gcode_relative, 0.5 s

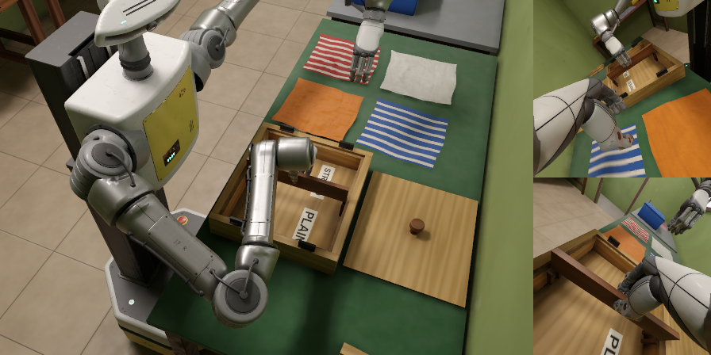R 418 105 107, -1 0 -100, -4 100 0, 6, tips 16 37 134, 24 59 135, 6 59 135, -11 59 131. L 475 473 215, 0 0 -100, -11 99 0, 50, tips 13 -18 134, 25 -84 135, 6 -84 135, -11 -84 131. Base. Camera 624 -666 1064, -23 59 -77, 93 37 1

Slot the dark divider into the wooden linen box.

T1 G91 G1 X0.2 Y-0.2 Z-8.7 A0.0 B0.0 C0.0 S0.0
T1 M100 (thumb) -1.0 -0.6 0.0
T2 G91 G1 X0.0 Y0.0 Z0.0 A0.0 B0.0 C0.0 S49.7
